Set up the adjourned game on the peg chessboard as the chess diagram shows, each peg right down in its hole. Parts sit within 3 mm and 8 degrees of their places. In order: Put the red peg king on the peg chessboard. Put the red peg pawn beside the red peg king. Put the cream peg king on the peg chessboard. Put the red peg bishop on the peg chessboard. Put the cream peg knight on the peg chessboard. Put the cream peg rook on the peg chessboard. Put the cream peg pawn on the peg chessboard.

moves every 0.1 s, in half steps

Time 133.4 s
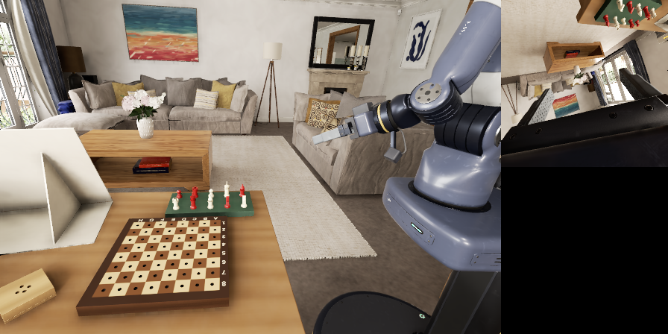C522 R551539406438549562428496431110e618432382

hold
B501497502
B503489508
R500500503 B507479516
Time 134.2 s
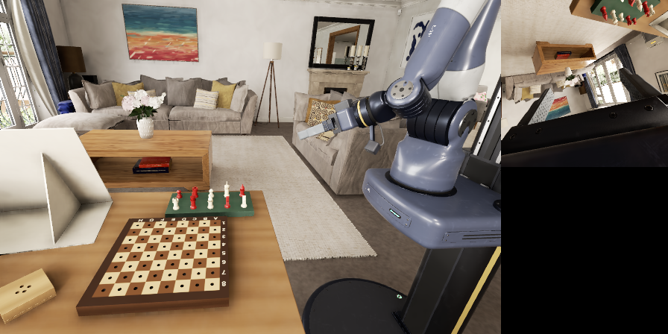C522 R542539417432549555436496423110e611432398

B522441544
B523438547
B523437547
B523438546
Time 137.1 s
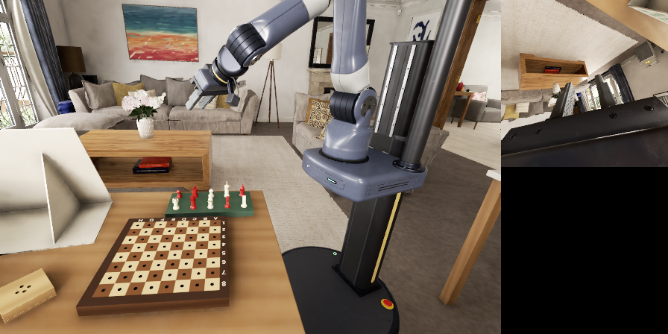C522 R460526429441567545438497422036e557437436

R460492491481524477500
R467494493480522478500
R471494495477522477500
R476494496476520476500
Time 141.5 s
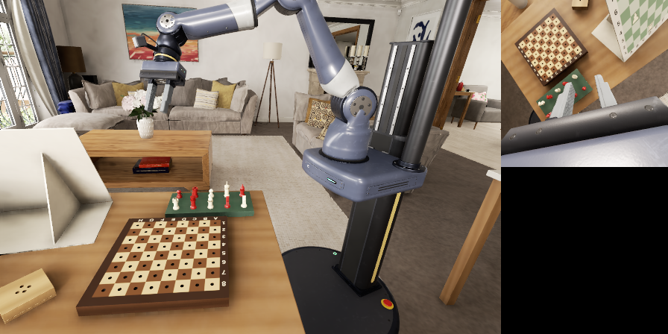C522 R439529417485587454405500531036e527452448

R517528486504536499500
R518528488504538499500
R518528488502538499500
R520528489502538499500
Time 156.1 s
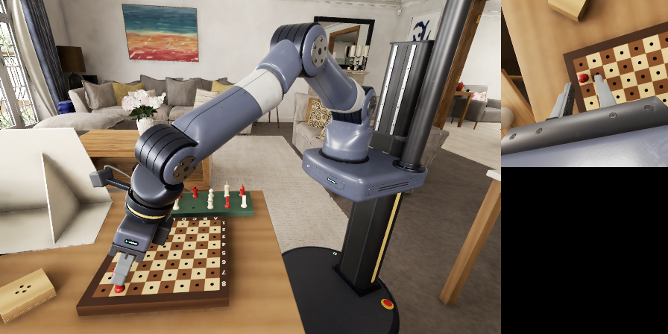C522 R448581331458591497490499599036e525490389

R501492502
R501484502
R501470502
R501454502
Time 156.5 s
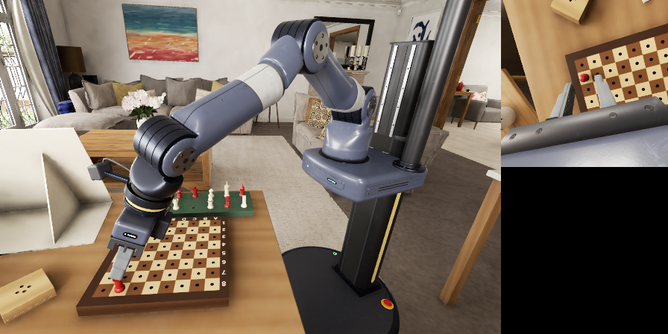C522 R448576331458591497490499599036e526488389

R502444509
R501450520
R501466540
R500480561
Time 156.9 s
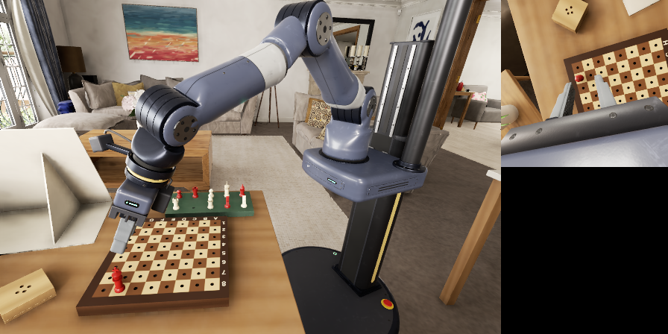C522 R449567337458591496490499599036e527480393

R502492583499498498500
R502500598
R501504607500498500500
R502504611500498500500
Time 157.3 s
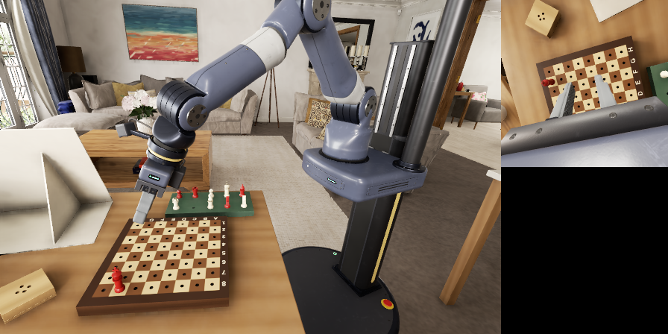C522 R449568358459591495488500599036e528469404

R502502611
R500504612
R499506611500500497500
R499506611
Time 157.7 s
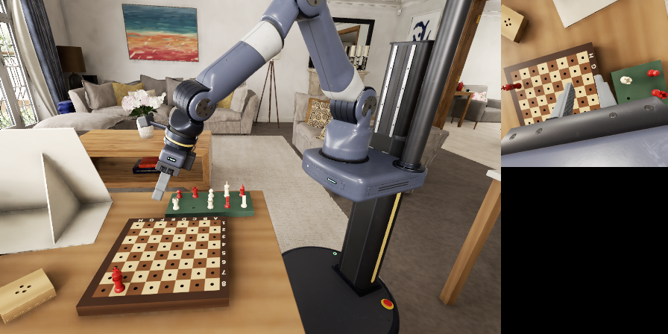C522 R449569382460591495487500599036e527460416

R499506611
R499506611
R498506607499500498500
R498506597
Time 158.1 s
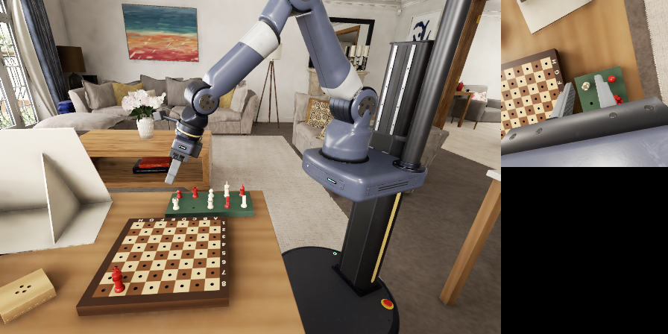C522 R448571405460592494487501599036e526456428

R498512581
R499522557
R500528536
R500524516
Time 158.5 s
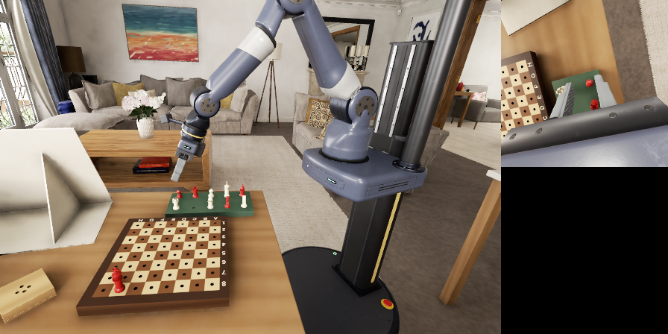C522 R448575415460592494487501599036e524457434

R501516504
hold
hold
hold
hold
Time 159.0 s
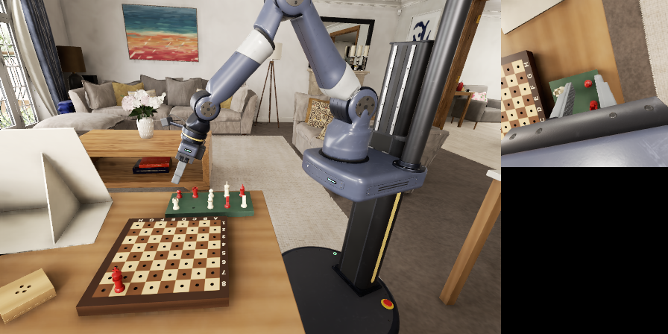C522 R448577416460592494487501599036e522458434

R503508500
R503520500500502500500
R503536500
R503546500
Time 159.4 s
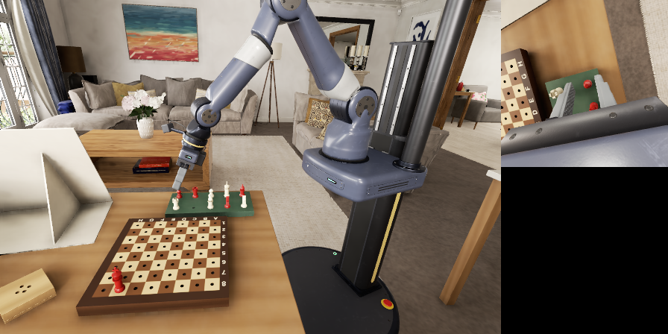C522 R448583416461592495488501599036e520460433

R503540500502500499500
R501528502502500499490
R501514502
R501506502
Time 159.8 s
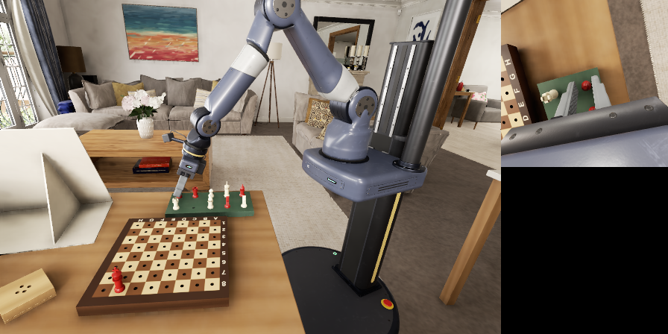C522 R448589416461592495488500599026e517464432

R501502502
hold
hold
R503498500500500500474
hold
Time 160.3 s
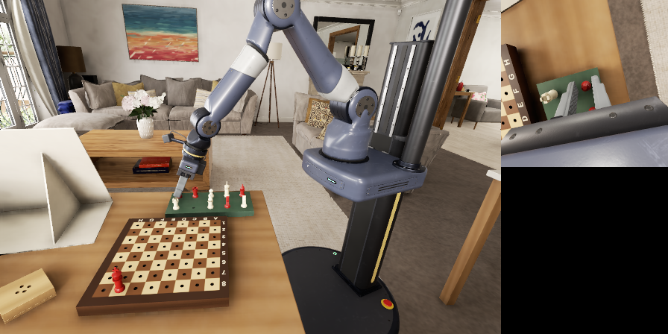C522 R448589416461592495488500599024e516465431

hold
hold
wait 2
R501498502
R501488502
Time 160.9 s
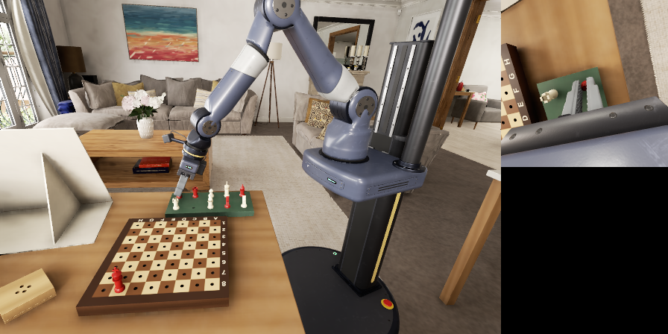C522 R448589416461592496488500599010e516465431

R501478502
R501470502
R501468502
R501478502
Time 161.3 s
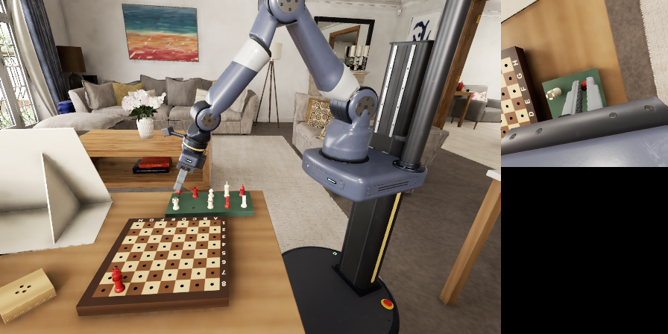C522 R449584416461592496488500599010e519461432

hold
hold
R500488500
R500478497
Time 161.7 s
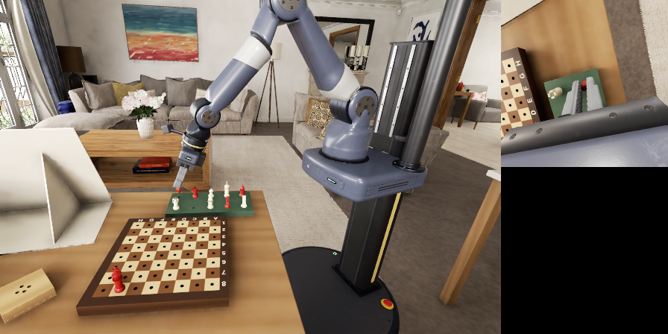C522 R448582416461592496488500599010e520460433

R500470484498496501500
R498468468498492501500
R493476447500488500500
R490488423500482500500
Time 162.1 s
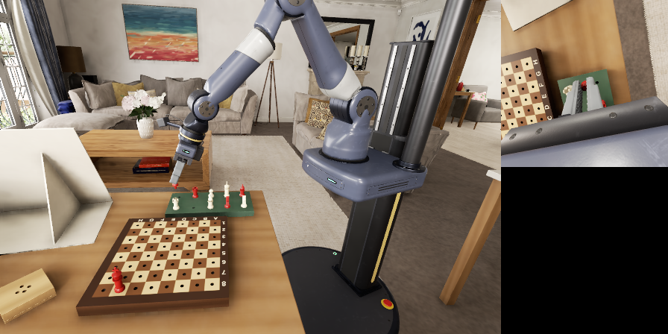C522 R448576409461592493483500599010e523458431

R487494403500478500500
R487494393500476500500
R487496388498476501500
R486498386498478501500
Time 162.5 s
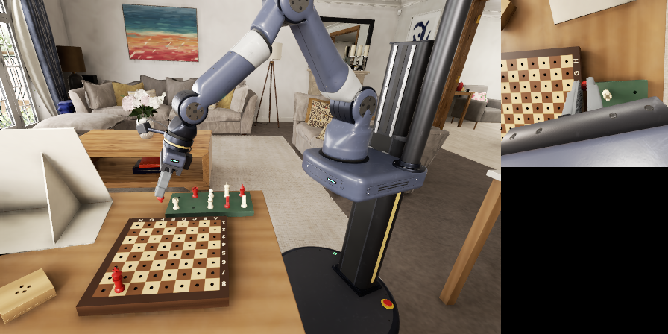C522 R444575386463592487466500594010e522463421

R484498387498478501500
R483496388498478501500
R483496388498478501500
R484496390500478500500
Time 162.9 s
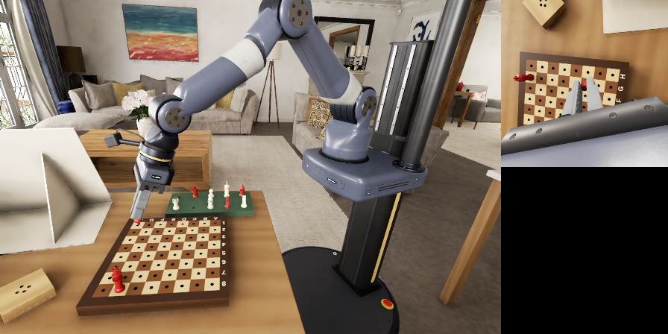C522 R440575361465592481452500587010e519473410

R485500407500480500500
R487506426498484501500
R491520451498490501500
R496534473498494501500
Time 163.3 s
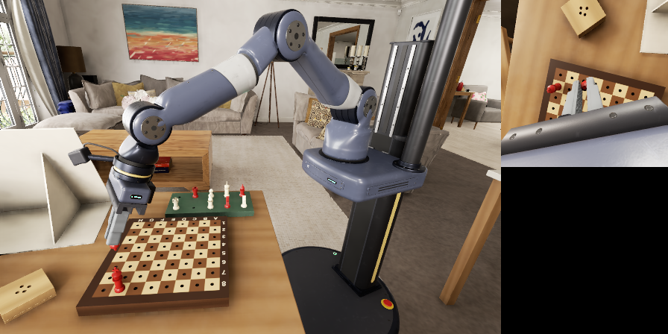C522 R437577345467592477442499581010e517484402

R498534488
R500524497
R501510502
hold
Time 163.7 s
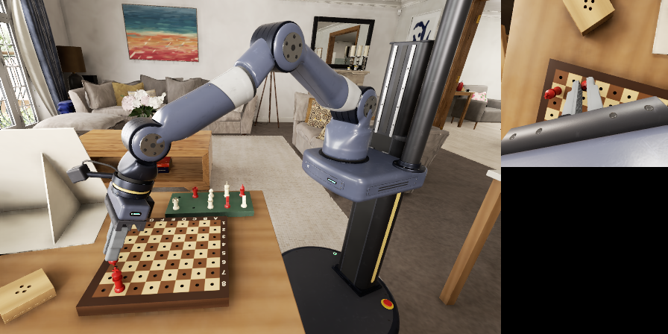C522 R437583343467592476441500580010e516488401

R501498504
hold
hold
hold
R501496502
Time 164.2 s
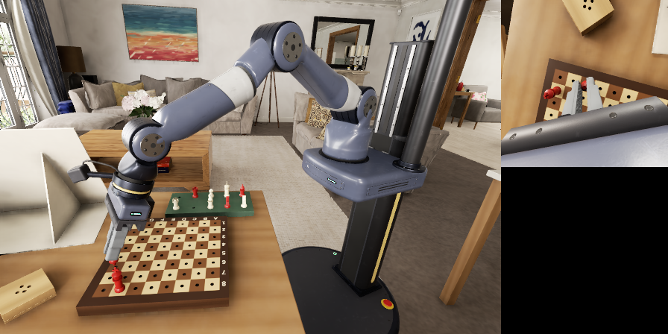C522 R437583343467592476441500580010e516488401

hold
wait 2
R500500503
R501504502500500497500
R502508503
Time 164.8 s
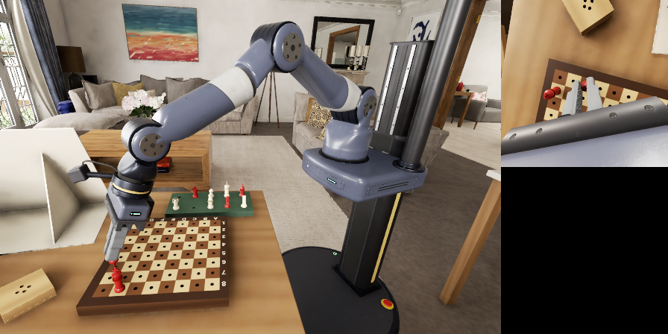C522 R437583343468592477441500580010e515489401

R502510503500500500500
R500510503
R501510502
R501512502
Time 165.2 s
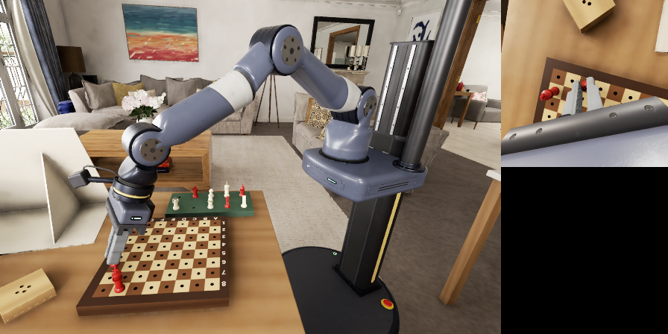C522 R437586343468592477441500580010e515490400

R501510502
hold
hold
R500500503500500500525
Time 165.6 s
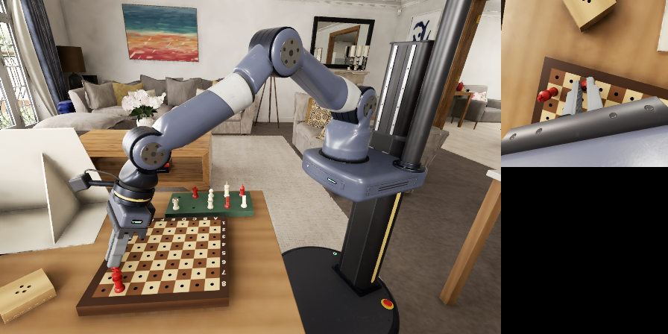C522 R437587343468592477441500580010e515491400

hold
hold
hold
hold
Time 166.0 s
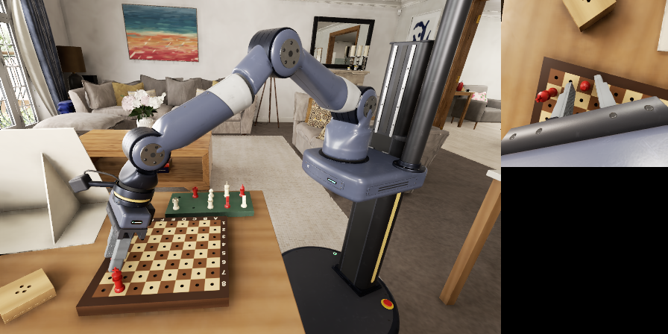C522 R437587343468592477441500580035e515491400

R501498502
R501496502
R501490502
R502480503
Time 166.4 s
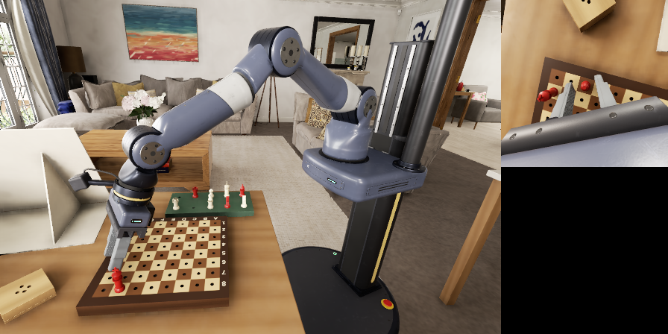C522 R437586343468592477441500580035e515491400

R513474513500504500500
R524472524500508500500
R541474542500516500500
R555480559502522499500
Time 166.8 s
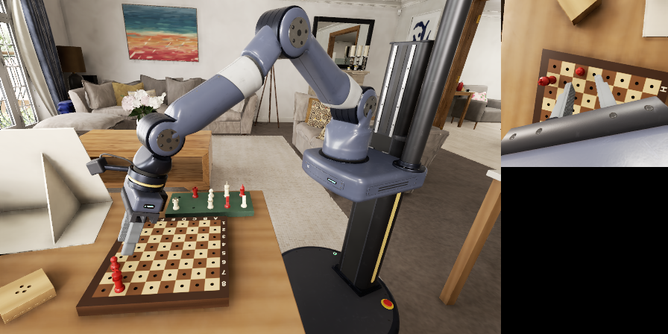C522 R443581349466592480448500585035e518481403

R563484575502526499500
R563486588500530497500
R559488596500532497500
R556490599502530499500
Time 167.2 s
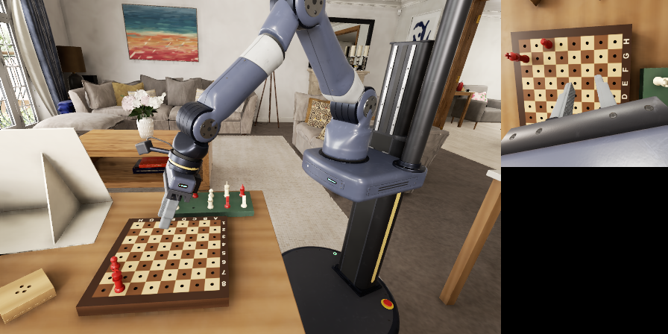C522 R456579368464592487468500595035e526466409

R554490600502530499500
R553488601502532499500
R551490600502532499500
R551490600500532497500
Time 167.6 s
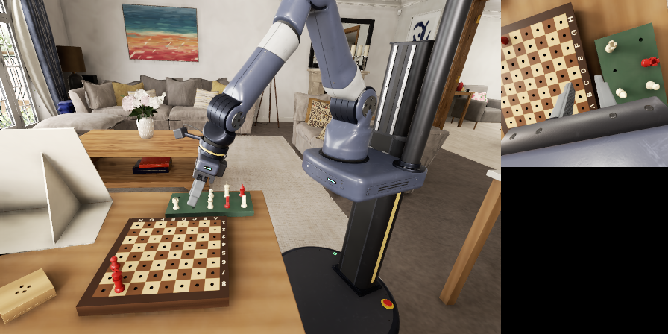C522 R468577389463593496490500600035e532456417

R550490601500534497500
R548490599502534499500
R548492595502534499500
R543494589502534499500
